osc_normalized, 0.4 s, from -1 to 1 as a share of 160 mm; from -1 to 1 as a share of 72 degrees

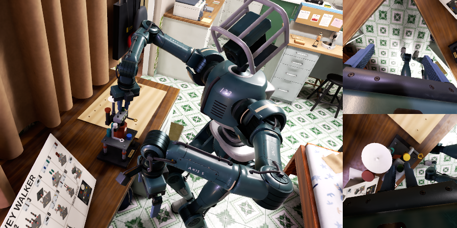R 462 -147 263, 3 -16 -99, -98 -22 0, 21. L 496 310 292, 0 0 -100, 0 -100 0, 110. Base. Camera 672 685 930, -37 -69 -62, -92 37 15

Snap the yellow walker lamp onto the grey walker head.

[0.001, -0.001, 0.176, 0.000, 0.000, 0.000, 0.62, 0.000, 0.000, 0.000, 0.000, 0.000, 0.000, -1.00, 0.000, 0.000, 0.000]
